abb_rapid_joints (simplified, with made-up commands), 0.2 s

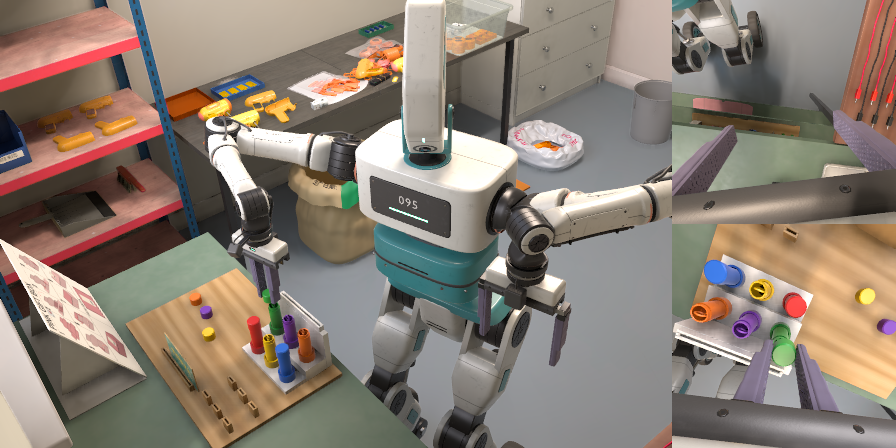R joints 113 64 -107 127 -80 87 60, 356 -260 163, 1 -1 -100, 2 -100 1, 29. L joints 9 120 14 128 -53 89 -141, 289 333 285, 0 0 -100, 0 100 0, 128. Torso joints 316. Base. Camera 1161 690 1259, -60 -53 -60, -61 79 -9
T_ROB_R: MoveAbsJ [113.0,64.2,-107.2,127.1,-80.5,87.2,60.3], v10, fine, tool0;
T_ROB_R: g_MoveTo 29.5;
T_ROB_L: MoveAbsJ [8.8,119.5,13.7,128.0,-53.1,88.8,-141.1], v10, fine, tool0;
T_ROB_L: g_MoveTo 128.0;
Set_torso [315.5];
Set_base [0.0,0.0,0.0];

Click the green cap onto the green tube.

T_ROB_R: MoveAbsJ [112.3,63.7,-107.3,127.8,-80.8,86.2,61.4], v50, fine, tool0;
T_ROB_R: g_MoveTo 19.6;
T_ROB_L: MoveAbsJ [8.9,119.5,13.7,128.0,-53.1,88.8,-141.1], v10, fine, tool0;
Set_base [-0.1,0.0,0.0];
